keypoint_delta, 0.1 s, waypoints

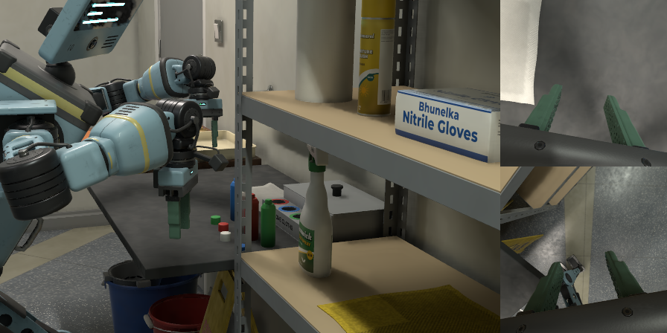R -129 441 1419, 1 100 0, -18 0 -98, 55. L -127 419 2125, 6 97 -22, -97 0 -26, 55. Base. Camera 576, 0 22 98, 100 -1 0

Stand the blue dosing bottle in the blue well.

R500500500 L499500500500500500500499500 B506467492
